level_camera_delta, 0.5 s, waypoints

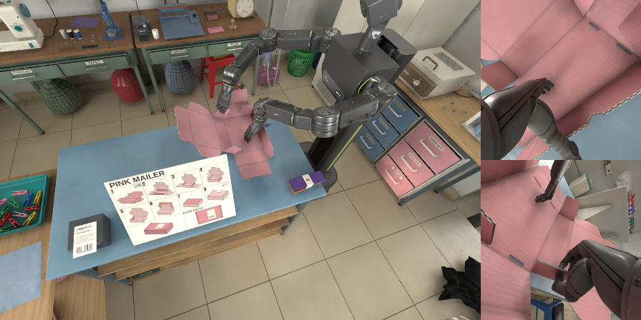R -52 889 875, -38 93 2, 1 2 -100, 0, tips 14 30 90, 16 42 91, 5 38 56, -8 33 51, -18 34 45. L 149 919 760, 49 86 16, 81 -52 28, 81, tips 13 31 89, 17 -111 89, 4 -109 91, -11 -111 88, -26 -105 69. Base. Camera 1777, 5 84 54, 100 -6 0

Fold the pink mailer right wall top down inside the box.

R509502501499503498501t504521486i505480482m500500496r500501497l500501498 L501509499502500495500t500500500i500500500m500484492r501500500l500500500 B500500500
